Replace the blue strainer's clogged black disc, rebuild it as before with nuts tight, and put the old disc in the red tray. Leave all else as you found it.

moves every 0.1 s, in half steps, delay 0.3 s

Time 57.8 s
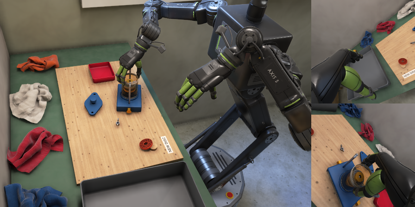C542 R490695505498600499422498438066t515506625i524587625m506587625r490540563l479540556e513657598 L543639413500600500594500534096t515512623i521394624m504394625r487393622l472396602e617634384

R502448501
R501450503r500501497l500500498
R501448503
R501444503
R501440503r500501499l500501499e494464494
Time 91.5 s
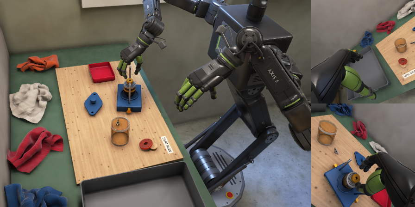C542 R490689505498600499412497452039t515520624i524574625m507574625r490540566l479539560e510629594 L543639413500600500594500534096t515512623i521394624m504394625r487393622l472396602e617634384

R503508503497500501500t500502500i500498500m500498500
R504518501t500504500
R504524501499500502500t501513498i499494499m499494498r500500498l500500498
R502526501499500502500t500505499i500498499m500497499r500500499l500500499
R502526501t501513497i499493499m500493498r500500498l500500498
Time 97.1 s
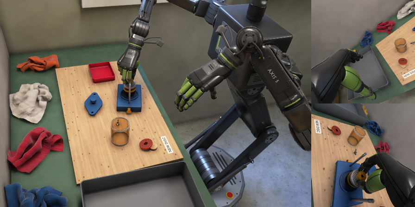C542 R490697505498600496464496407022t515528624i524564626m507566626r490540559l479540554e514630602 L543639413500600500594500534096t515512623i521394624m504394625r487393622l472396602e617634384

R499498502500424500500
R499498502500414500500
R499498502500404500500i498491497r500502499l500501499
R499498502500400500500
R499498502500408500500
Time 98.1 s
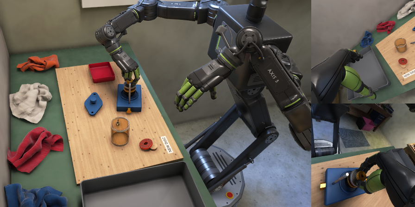C542 R490698506504600497589495455022t515528624i524565626m507566626r490543556l478542551e505647576 L543639413500600500594500534096t515512623i521394624m504394625r487393622l472396602e618633384

hold
R499490502t500514496i499492497
R499480502t500513497i499492498m499492497
R501464503t500512497i499493498e498478499
R504452501502502501500m499493497e497472497
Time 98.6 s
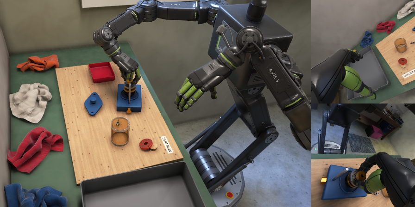C542 R490697506504600498594495466022t515528624i524565626m507566626r490543556l478542551e505646572 L543639413500600500594500534096t515512623i521394624m504394625r487393622l472396602e618633384

R505444498502510501500t501512497i499495498e501476504
R509446493500520500500m500494498e500478511
R510452484500528500500e502478513
R511460481500532500500i499495499e502482513 Le494506500
R511476483500534500500t501511497e502490518
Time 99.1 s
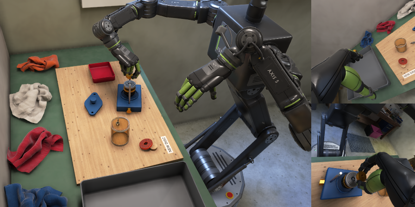C542 R490688505504600498593496463023t514527624i524564625m506566625r490543556l478542551e504641572 L543639413500600501594500534096t515512623i521394624m504394625r487393622l472396602e618633384

R510486484500534500500e503494520
R510490484500534500500e503496520
R510494484500534500500e504494518
R510496484500534500500
R512498485500534500500
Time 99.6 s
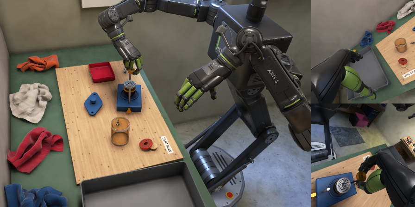C542 R492679499503600498575496434023t514527624i524564625m506566625r490543556l478542551e505637579 L543639413500600501594500534096t515512623i521394624m504394625r487393622l472396602e618634384

R511496483499534502500
R511498481500534500500
R511498481498534499500
R511498481500534500500
R511498481500534500500
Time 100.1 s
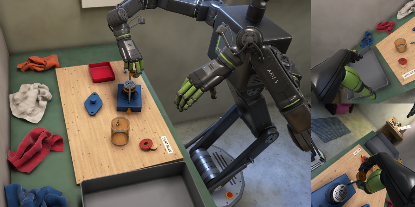C542 R494678494502600497553497415023t514527624i524564625m506566625r490543556l478542551e506635583 L543639413500600501594500534096t515512623i521394624m504394625r487393622l472396602e617634384

R511498481499534502500e502476501
R511498483499534502500e503474503
R510498484500534500500e502472494
R512506485500534500500
R511508483500534500500
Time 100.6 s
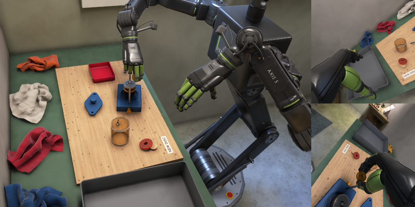C542 R497678488501600497520496402023t514527624i524564625m506566625r490543556l478542551e507630585 L543638413500600500594500534096t515512623i521394624m504394625r487393622l472396602e617634384

R511518483500534500500
R511528483500534500500
R511536481500534500500
R511540483500534500500
R511540483500534500500e495496466
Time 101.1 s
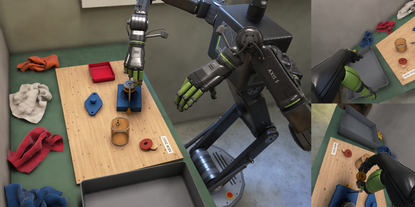C542 R499682482500600497488497401023t514527624i524564625m506566625r490543556l478542551e508624582 L543639413500600500594500534096t515512623i521394624m504394625r487393622l472396602e617634384

R510542484500532500500
R510544484500534500500
R511550483500536500500
R511552481499534502500
R511552481499534502500
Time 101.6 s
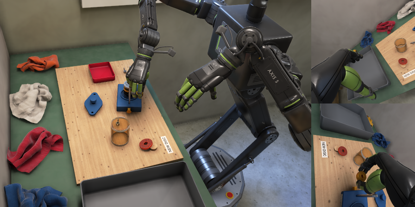C542 R502694477499600497458497409023t514527624i524564625m506566625r490543556l478542551e506625572 L543639412500600501594500534096t515512623i521394624m504394625r487393622l472396602e617634384

R509552482500536500500
R508548484500534500500e500538447
R509544488499530502500
R508540490499524502500
R506544494
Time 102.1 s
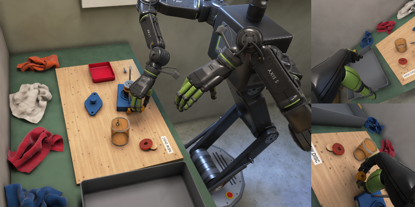C542 R504709471499600498431498428023t514527624i524564625m506566625r490543556l478542551e505637559 L543639413500600500594500534096t515512623i521394624m504394625r487393622l472396602e618633384

R503540497500504500500
R502532501
R501520503
R501508503
hold
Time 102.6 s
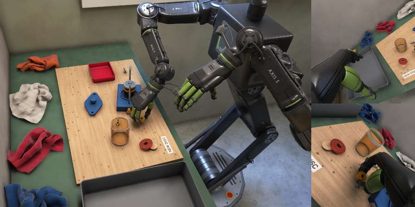C542 R505720468498600498421497438023t514527624i524564625m506566625r490543556l478542551e505645554 L543639412500600501594500534096t515512623i521394624m504394625r487393622l472396602e618633384

hold
R501498503t501508498i499496499m500495498
Rt500503500i500499500m500498500
Rt500499500i500501500m500501500
Rt500497500i500503500m500504500
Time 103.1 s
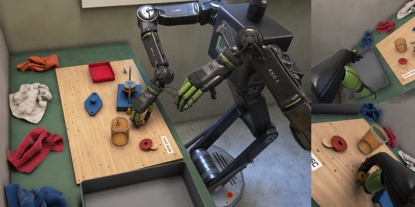C542 R505723468498600498421497438023t514527624i524564625m507566625r490543556l478542551e506647553 L543639413500600501594500534096t515512623i521394624m504394625r487393622l472396602e618633384

Rt500496500i500505500m500505500
Rt500493500i500508500m500507500r500498504l500498503
Rt501496500r500499503l501497505
Rr500498507l501497505
Rr500499504l501499504
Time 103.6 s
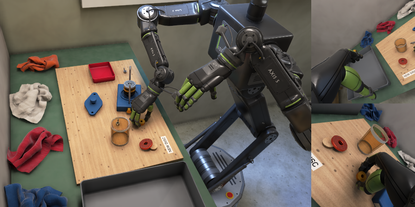C542 R505723468498600498421497438031t514523624i524568625m507570626r490543556l478542551e506647553 L543639413500600501594500534096t515512623i521394624m504394625r487393622l472396602e618633384

Rr500500504l500500504
Rr500500502
Rr500500502
Rr500500502
Rr500500502l501500501
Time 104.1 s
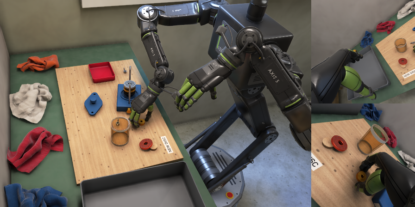C542 R505723468498600498421497438039t515520624i524574625m507574626r490541563l479539557e506647553 L543639413500600501594500534096t515512623i521394624m504394625r487393622l472396602e618633384

Rr500499501
R501496503t500494500i500506500m500505500r500499501
R501486503t500489500i500512500m500511500
R501470503
R501446504
R498424510e495450513
R494406517t500499500e497436526
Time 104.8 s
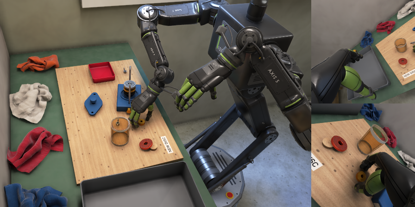C542 R505722468498600498421497438050t515515624i524579625m507579626r490540566l479539560e506647554 L543639413500600501594500534096t515512623i521394624m504394625r487393622l472396602e618633384

R491396524e500434536 Le498500499
R489396536e502434548
R482398543
R480422554
R476434561
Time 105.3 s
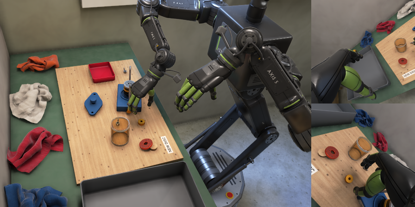C542 R504698472498600498421497438062t515508624i524585625m507585626r490540566l479539560e505629562 L543638413500600501594500534096t515512623i521394624m504394625r487393622l472396602e618633384

R477454558
R478470554500498500500
R476484559e514494560
R473496569e518498568
R472510571
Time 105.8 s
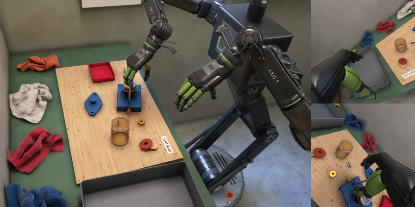C542 R498680487498600498421497438062t515508624i524585625m507585626r490540566l479539560e508622581 L543639413500600501594500534096t515512623i521394624m504394625r487393622l472396602e618633384

R477526564
R484548543
R492562523
R499552508
R501534503
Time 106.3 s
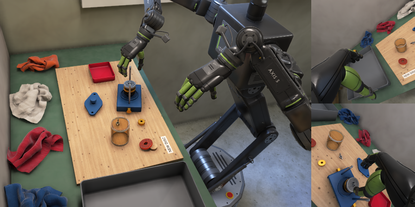C542 R491683504498600498422497438062t515508624i524585625m507585626r490540566l479539560e512626597 L543639413500600500594500534096t515512623i521394624m504394625r487393622l472396602e618633384

R501516503
R501502503500500500500
hold
hold
R502506501
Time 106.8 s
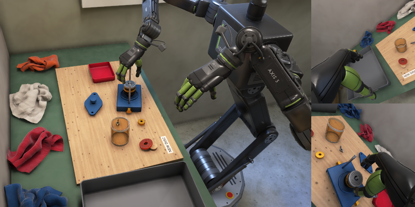C542 R490694505498600498422497438062t515508624i524585625m507585626r490540566l479539560e511631597 L543639413500600501594500534096t515512623i521394624m504394625r487393622l472396602e618633384

R502518501
R504534501e496510492
R501542503e496516494
R501540503
R501532503
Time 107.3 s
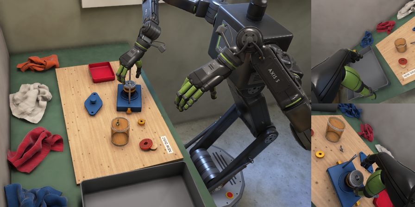C542 R490697505498600498422497438062t515508624i524585625m507585626r490540566l479539560e511632596 L543639413500600500594500534096t515512623i521394624m504394625r487393622l472396602e618633384

R501526503
R502516501
hold
hold
R501498503
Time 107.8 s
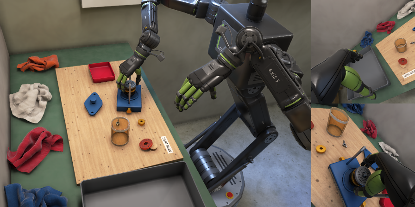C542 R490706505498600498422497438062t515508624i524585625m507585626r490540566l479539560e510637595 L543639413500600500594500534096t515512623i521394624m504394625r487393622l472396602e618633384

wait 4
R501500503
hold
hold
hold
Rt500505500i500495500m500495500
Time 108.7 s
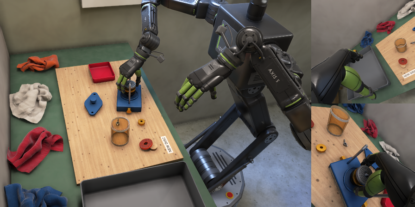C542 R490707505498600498422497438062t515508624i524585625m507585626r490540566l479539560e510638595 L543639413500600500594500534096t515512623i521394624m504394625r487393622l472396602e618633384

hold
Rt500505500i500495500m500495500
Rt500504500i500495500m500494500
Rt500504500i500495500m500494500
Rt500499500i500495500m500499500
Rt500502500i500499500m500498499
Rt501509499i499497499m500495498r500500498l500500498
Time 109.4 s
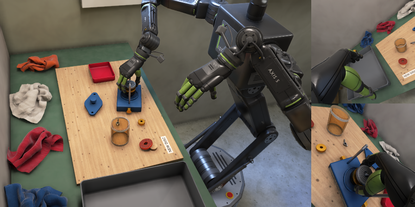C542 R490707505498600498422497438051t515514624i524579625m507579626r490540566l479539560e510638595 L543639413500600500594500534096t515512623i521394624m504394625r487393622l472396602e618633384

Rt501517498i499494499m499492498r500500497
Rt501518497i499492499m499491498l501500497
R502490501t501518497i499491499m500490498r500500497
R502480501i499490499r500500497l501500497
R502466501r500500497
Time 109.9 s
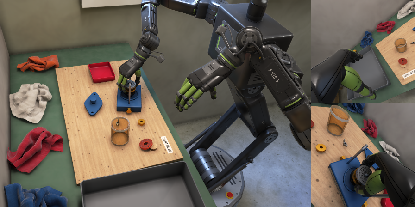C542 R490707505498600498422497438047t515515624i524577625m506577625r490540564l479539558e510638595 L543639413500600501594500534096t515512623i521394624m504394625r487393622l472396602e618633384

R501456503r500500497l500500498
R501446503r500500497l500500498
R501440503e505464504
R503432499r500501498l500501498e505458498
R505422493
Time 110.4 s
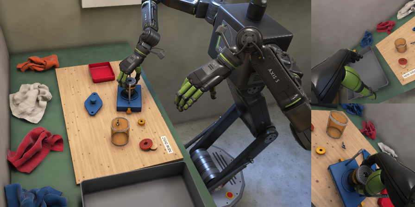C542 R490700505498600498422497438047t515515624i524577625m506577625r490540560l479539554e511633597 L543639413500600501594500534096t515512623i521394624m504394625r487393622l472396602e618633384

R513426477
R520446458r499501499l500501499
R529470438
R536488419e479480411
R536500417r500501499l500501499
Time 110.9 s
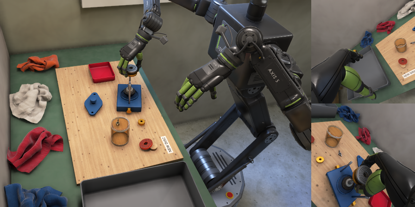C542 R492681501498600498422497438047t515515624i524577625m506577625r491541557l479540552e511623593 L543639413500600500594500534096t515512623i521394624m504394625r487393622l472396602e618633384

R531508433
R527528448500502500500
R525554454
R521578459e492542435
R517592466e494550447
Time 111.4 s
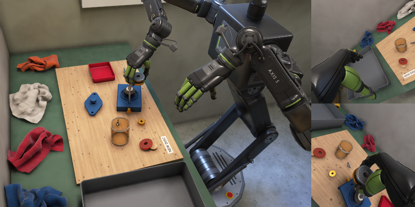C542 R500681481498600499422498438047t515515624i524577625m506577625r490542556l478542551e506622571 L543639412500600501594500534096t515512623i521394624m504394625r487393622l472396602e618633384

R515596471e496562454
R515598476e499566457
R511586483e502556465
R506570494
R504548501
